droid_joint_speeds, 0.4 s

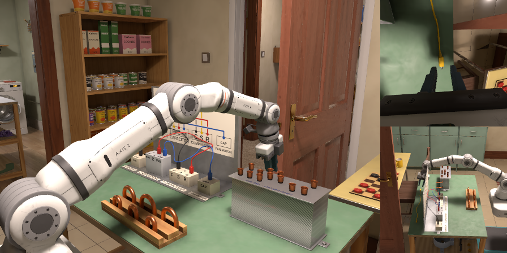R joints 4 58 49 2 59 -98, 839 -50 882, 25 1 -97, 97 6 25, 26. Torso joints 423. Base. Camera -118 -631 1296, 67 70 -23, 72 -69 -1

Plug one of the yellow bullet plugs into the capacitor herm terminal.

[0.00, 0.04, 0.00, 0.00, -0.04, 0.00, 0.76, 0.000, 0.000, 0.000, 0.000]
